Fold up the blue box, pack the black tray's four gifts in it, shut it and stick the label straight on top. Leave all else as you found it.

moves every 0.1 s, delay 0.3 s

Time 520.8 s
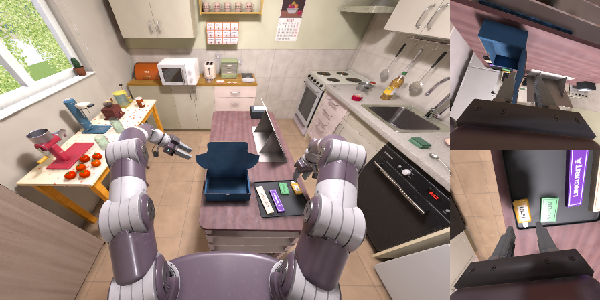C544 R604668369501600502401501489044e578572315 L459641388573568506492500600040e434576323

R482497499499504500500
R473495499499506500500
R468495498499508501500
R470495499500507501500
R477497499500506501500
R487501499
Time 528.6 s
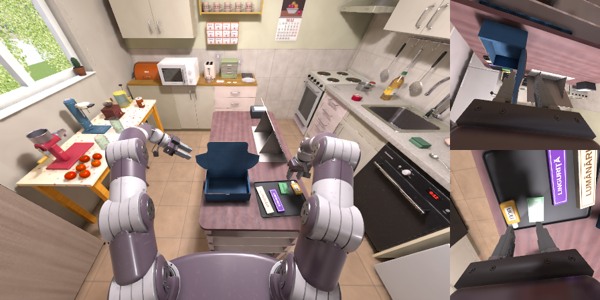C544 R594667369501600500400501497044e572569316 L459641388573568506492500600040e434576323

R500505499
hold
hold
hold
R508498498501498500500
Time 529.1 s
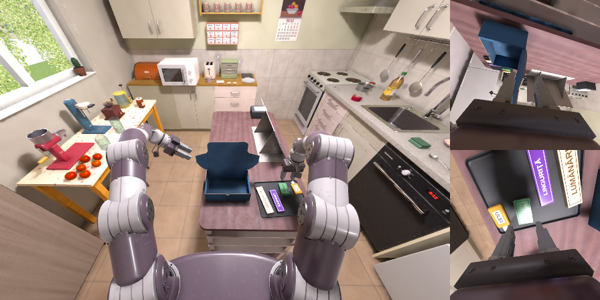C544 R588669369500600499400500502044e569569317 L459641388573568506492500600040e434577323

R517497498501496500500
R527496498500494500500
R532495498500492500500
R529495499500493500500
R522497498500495499500
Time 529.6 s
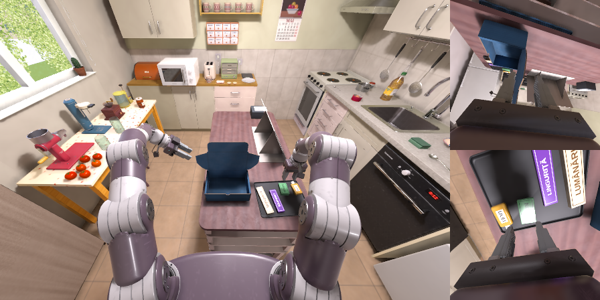C544 R591668369500600500400500499044e572569316 L459641388573568506492500600040e435577323

R512502498500497499500
R504505499
R500504499
hold
hold
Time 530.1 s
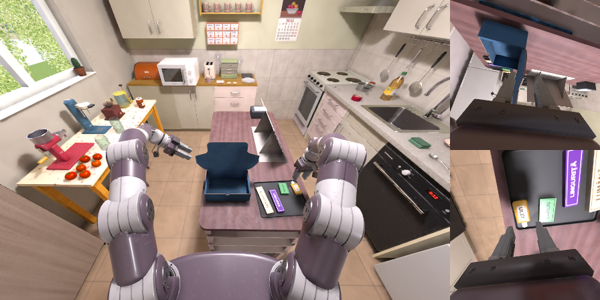C544 R604668368500600500401500489044e578572316 L459641388573568506492500600040e434577323

hold
R492498499500502500500
R483497499500504500500
R473495500500506500500
R468495500500508500500
